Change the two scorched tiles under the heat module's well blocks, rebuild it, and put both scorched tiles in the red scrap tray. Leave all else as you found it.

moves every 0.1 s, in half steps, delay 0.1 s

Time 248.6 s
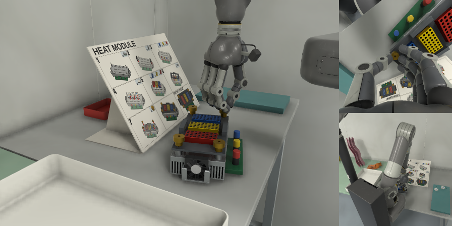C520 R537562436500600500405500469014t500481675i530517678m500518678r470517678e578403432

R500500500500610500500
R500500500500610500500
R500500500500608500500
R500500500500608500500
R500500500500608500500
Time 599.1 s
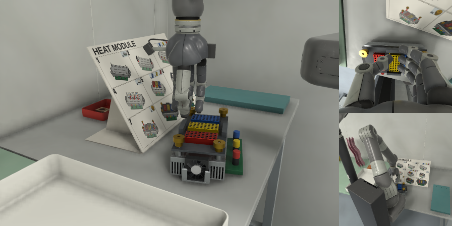C520 R509558415500600501503499600013t500481676i530517678m500517678r470518678e553407379

R490498458497402499500e509492513
R489500461499402498500
R490502458500402500500
R490500458500402500500
R491498460500402500500
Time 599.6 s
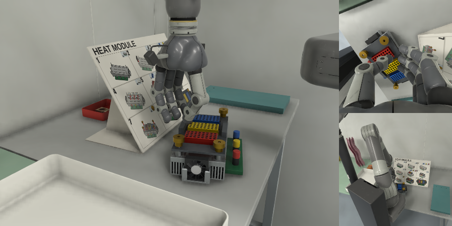C520 R506558403500600500420500560013t500481676i530517678m500517678r470517678e555406383

R491500460498406501500
R492502462498412501500
R493508472500432500500
R495514482500456500500
R497512490499478498500
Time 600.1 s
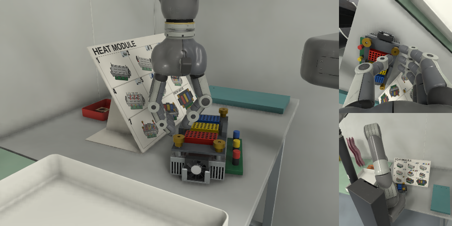C520 R504559393500600500401500486013t500481676i530517678m500517678r470518678e554406386

hold
hold
hold
hold
hold
hold
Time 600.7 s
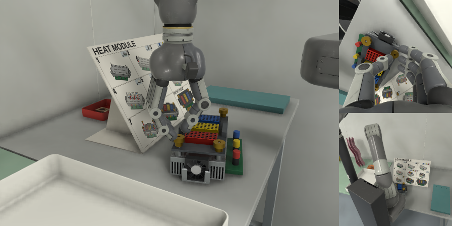C520 R503560393500600500402500480013t500481676i530517678m500517678r470517678e553406386

R503508501
R503518501
R502518499500498500500
R500514500
hold
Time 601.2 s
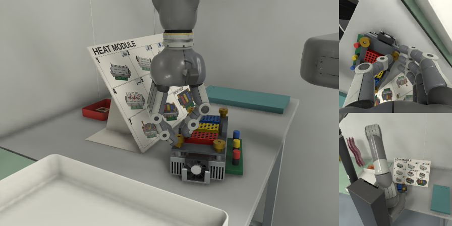C520 R504563393500600500402500480013t500481676i530517678m500517678r470517678e551408386

R500508500
hold
Rt500499501
R500508500500508500500m500501501
R500508500500550500500
R500508500500594500500e496506462
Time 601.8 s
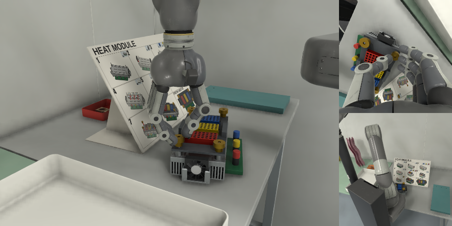C520 R504563393500600500400500496014t500480676i530517678m500518678r470518678e551408385

R502508499500614500500e495510451
R499508498501618502500
R497508499501618502500
R497506499500616500500
R496506500500618500500m500499500
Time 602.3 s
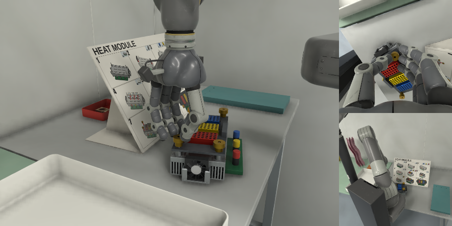C520 R505563393501600499450501587016t500480676i530517678m500519679r470518678e551410372

R496508500503618501500
R496506500503618501500
R496506502503616501500m500498499e497526437
R496506502503616501500
R496506502503618501500
